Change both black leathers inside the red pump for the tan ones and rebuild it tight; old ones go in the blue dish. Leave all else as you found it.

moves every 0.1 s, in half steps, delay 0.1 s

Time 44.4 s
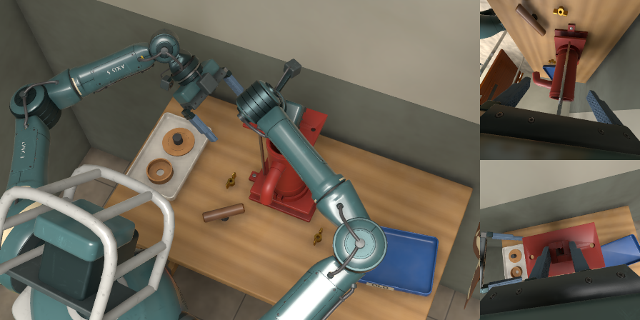C559 R501799451521587545591500459036e530771366 L471823464558571459558500581110e371797460

R550476475
R576496464
R591506458
R597520462
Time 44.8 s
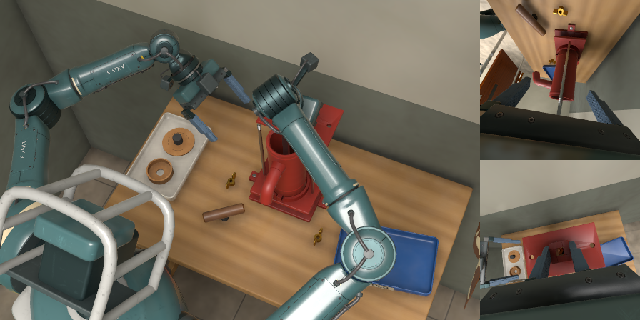C559 R511792447521587545591500459036e534769360 L471823464558571459558500581110e371797460

R599532470
R594548481
R586560492500502500500 L502500499
R564578503 L511494495
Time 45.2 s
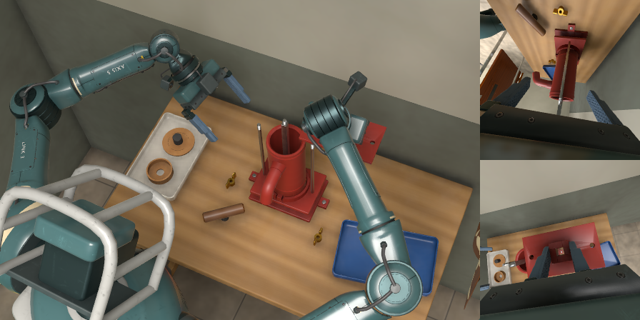C559 R531800441521587545591500459036e543776348 L471823464558571459558500581110e371797460

R548592511 L524486485
R529598517 L552480474
R519600520 L574480464
R514602522e497542513 L588490462
